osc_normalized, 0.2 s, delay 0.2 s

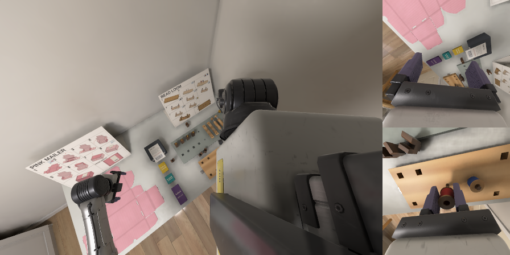R -35 -203 90, 15 -19 -97, -78 -63 0, 30. L 497 4 328, 0 0 -100, 0 -100 0, 94. Base. Head -86 69. Camera 164 -56 974, 3 -36 -93, -100 -7 0

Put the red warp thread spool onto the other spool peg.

[0.002, -0.001, -0.029, 0.000, 0.000, 0.000, 1.00, 0.000, 0.000, 0.000, 0.000, 0.000, 0.000, -1.00, 0.000, 0.000, 0.000, 0.000, 0.000]
